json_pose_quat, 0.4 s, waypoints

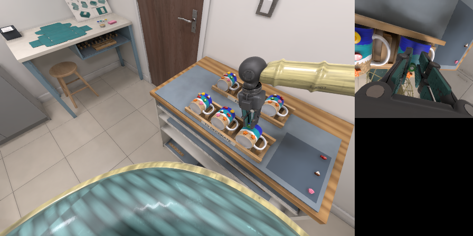R 591 -43 932, -9 -37 -93, -21 -90 38, 16. Base. Camera 114 39 1439, 52 31 -80, 52 -86 0
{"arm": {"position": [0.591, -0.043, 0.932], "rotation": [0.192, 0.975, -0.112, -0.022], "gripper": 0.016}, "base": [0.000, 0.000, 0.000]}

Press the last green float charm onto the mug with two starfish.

{"arm": {"position": [0.590, -0.046, 0.925], "rotation": [0.190, 0.975, -0.111, -0.021], "gripper": 0.000}, "base": [0.000, 0.000, 0.001]}
